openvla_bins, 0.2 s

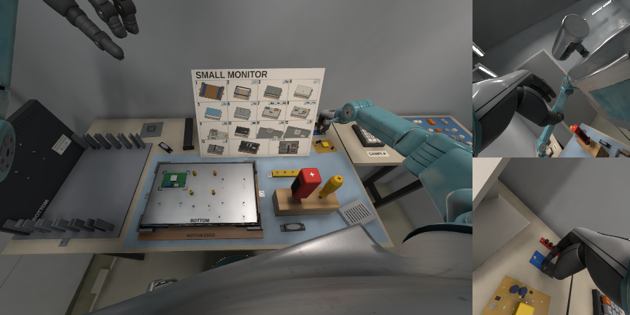R 394 -130 778, 0 58 81, -2 -81 58, 2, tips 15 33 124, 16 57 125, 6 43 71. L -148 -148 202, 57 70 43, -66 8 74, 34, tips 15 -22 124, 21 -72 125, 4 -71 125. Base. Head -16 54. Camera 566, 0 -58 -81

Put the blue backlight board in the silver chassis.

128 128 128 128 128 128 0 128 128 128 128 128 128 128 128 127 128 128 128 128 128 128 91 128 128 128 128 128 128 128 128 128 128 128 128 128 128
